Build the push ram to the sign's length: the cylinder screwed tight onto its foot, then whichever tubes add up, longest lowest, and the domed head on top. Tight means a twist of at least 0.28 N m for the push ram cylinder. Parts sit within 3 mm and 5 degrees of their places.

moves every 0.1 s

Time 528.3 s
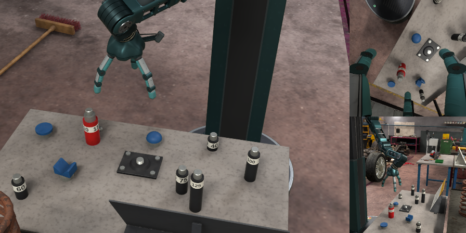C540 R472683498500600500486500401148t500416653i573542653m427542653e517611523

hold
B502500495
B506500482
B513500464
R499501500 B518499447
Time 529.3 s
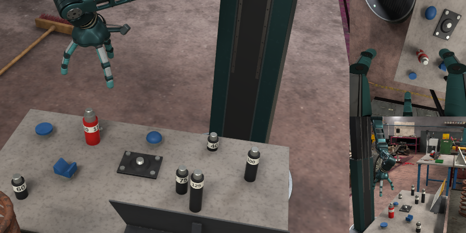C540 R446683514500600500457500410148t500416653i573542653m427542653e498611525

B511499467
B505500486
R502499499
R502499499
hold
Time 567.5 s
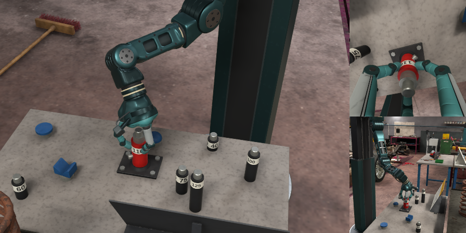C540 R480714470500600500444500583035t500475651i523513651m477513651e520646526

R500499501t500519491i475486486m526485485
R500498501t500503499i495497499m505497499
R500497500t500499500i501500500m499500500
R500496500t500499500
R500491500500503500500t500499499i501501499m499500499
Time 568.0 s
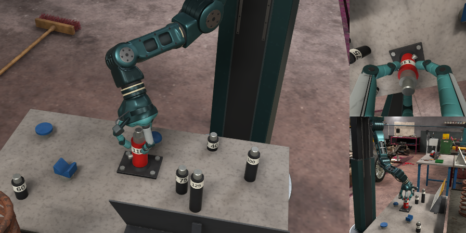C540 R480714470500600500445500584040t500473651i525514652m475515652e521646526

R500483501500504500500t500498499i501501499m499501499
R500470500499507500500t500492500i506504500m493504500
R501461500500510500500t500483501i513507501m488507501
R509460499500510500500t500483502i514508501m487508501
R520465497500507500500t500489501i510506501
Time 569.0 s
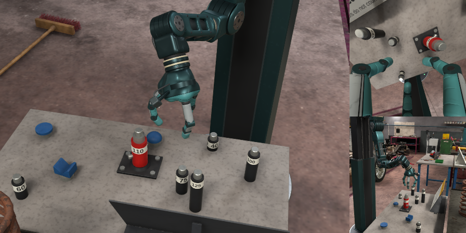C540 R508692467499600500458500591076t500454652i540523652m460523652e537651533

R555510492500497499500
R555511492500497499500
R555511492500496500500
R555512492499496500500
R554512492499496499500
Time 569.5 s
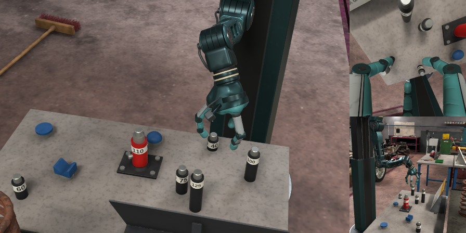C540 R537698463500600500452500588076t500454652i540523652m460523652e546653540

R550511493500496499500
R545510494500497499500
R533507495499498500500
R521504497
R510502499500499499500
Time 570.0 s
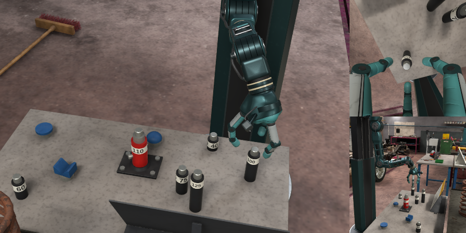C540 R555702460499600500449500586076t500454652i540523652m460523652e549653541

hold
hold
hold
R500508500t500503500i498499500m502499500
R500517500t500508500i493496500m507496500
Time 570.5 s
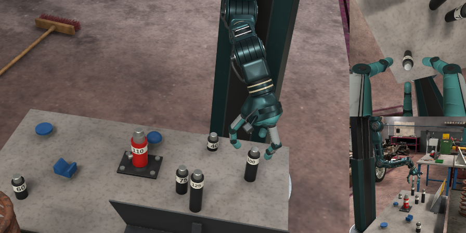C540 R555704460500600500448500586074t500455652i539523652m461523652e549653541

R500524500t500512500i490494500m510494500
R499525500t500512500i490494500m510494500
R499522500t500512500i489494500m510494500
R500516500t500512500i490494500m510494500
R500508500t500512500i489494500m510494500
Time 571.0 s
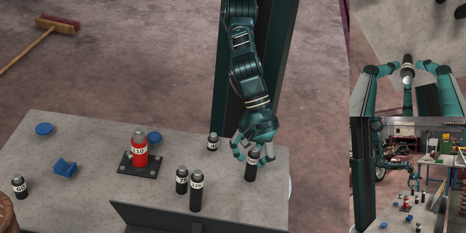C540 R555715460500600500448500586039t500474652i524514653m476514653e549653541

Rt500511500i490494500m511494500
Rt500508497i489494495m511494495
Rt500518491i477487486m523487486
Rt500526484i468481475m533481475
Rt500526484
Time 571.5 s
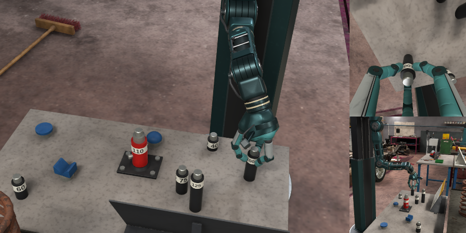C540 R555715460500600500448500586025t500480651i518510651m481511651e549653541

Rt500526484i468481475m533481475
Rt500521488i473484482m528484481
R501498500
R501498499
hold
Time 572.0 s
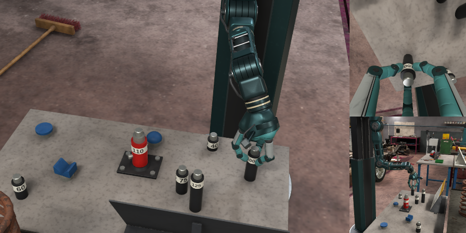C540 R555715460500600500448500586025t500481651i518510651m481511652e549653541

hold
hold
R499493500500499500500
R498486501500498500500
R490476502
R480470503500499500500t500522488i471483480m530482479
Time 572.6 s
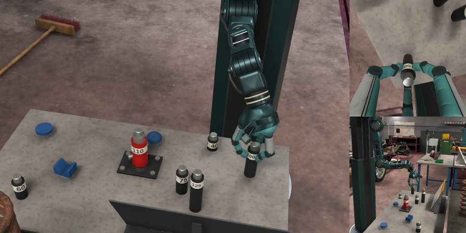C540 R554710460500600500447500585025t500481651i518510651m481511652e548653541

R468467504500501500500t500525485i468481476m533481475
R460469506500503500500t500528482i464480471m537479470
R455472507500504501500t500530481i463479469m538478468
R454475507501504500500
R452477507501505500500t500529481
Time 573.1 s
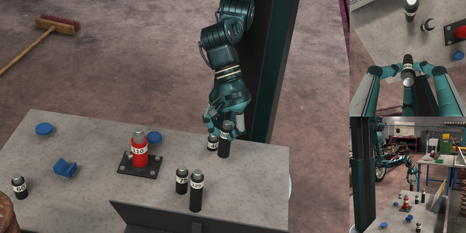C540 R533694463501600499451501587024t500481651i518510651m481511651e546653539

R451478507500505501500
R451479507500505501500
R451479507501505500500
R451480507501505500500
R451481507500504501500
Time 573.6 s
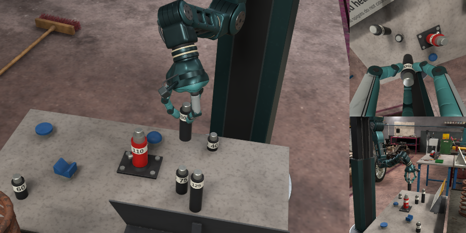C540 R508683467501600500459501591024t500481651i518510651m481511651e536651532

R450483508500503501500
R451485508501503500500
R454489507
R460494505500502500500
R474501504500501501500
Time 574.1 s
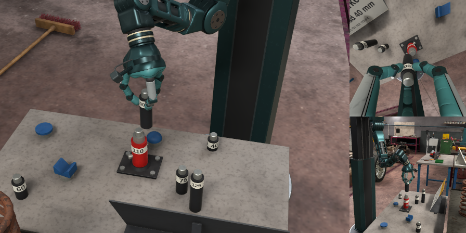C540 R483677470501600500463501593024t500481651i518510651m481511651e522646526

R488506502500499501500
R497505501
hold
hold
hold
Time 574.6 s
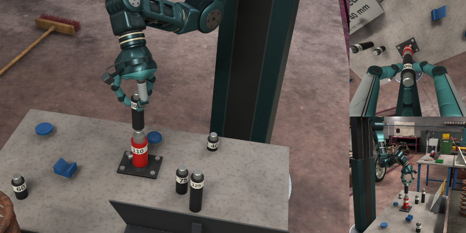C540 R480679471500600500463500593024t500481651i518510651m481511651e521646526

R500500500
R500501500
R501502500
R501504500
R500507500
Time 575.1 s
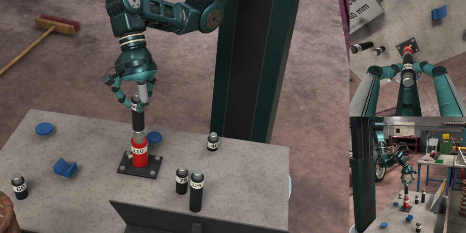C540 R480680471500600500462500593024t500481651i518510651m481511651e521646526

R500509500
R500510500
R500511500
R500510500
R501507500
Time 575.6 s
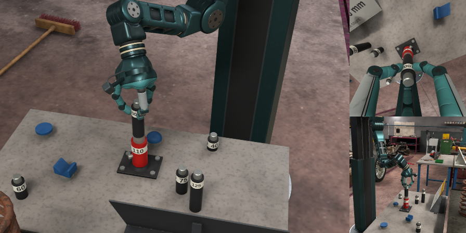C540 R480686470500600500462500593024t500481651i518510651m481511651e522647527

R501503500
R501503501
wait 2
Rt500515492i479488488m522487487
R500502501t500501500i499500500m501500500
R500501501t500499500i501500500m499500500
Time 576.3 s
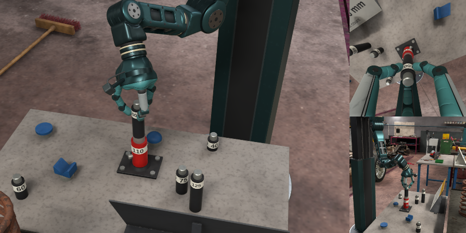C540 R480686470500600500462500593027t500479651i519511651m480511652e522647527

R500499501t500499500i501501500m499501500
R500494501500502500500t500499500i501501500m499501500
R501487501500505500500t500498500i501501500m499501500
R501474500500508500500t500490500i508505500m492504500
R503464498500510500500t500482500i513507500m488507500
